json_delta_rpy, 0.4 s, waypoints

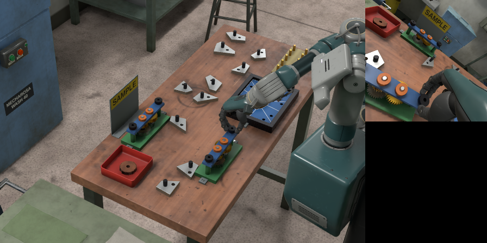R 434 -119 87, -2 1 -100, 99 12 -2, 19, tips 14 30 124, 24 64 126, 6 65 125, -10 40 65, -21 39 59. Base. Camera -361 1112 1347, 48 -59 -65, -76 -65 3

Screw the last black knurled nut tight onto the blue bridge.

{"arm": {"position": {"x": 1.9, "y": 0.9, "z": 0.0}, "rotation": {"roll": -1.1, "pitch": -0.1, "yaw": -53.7}, "grip": 0.03, "thumb": {"thumb_x": 2.9, "thumb_y": 19.1, "thumb_z": -6.7}, "index": {"index_x": -1.9, "index_y": -11.4, "index_z": -3.2}, "middle": {"middle_x": -0.2, "middle_y": -10.6, "middle_z": -3.3}, "ring": {"ring_x": 0.0, "ring_y": 0.0, "ring_z": -5.2}, "little": {"little_x": 1.1, "little_y": 1.0, "little_z": -3.8}}, "base": {"forward": 0.0, "left": -0.1, "turn_left": 0.0}}
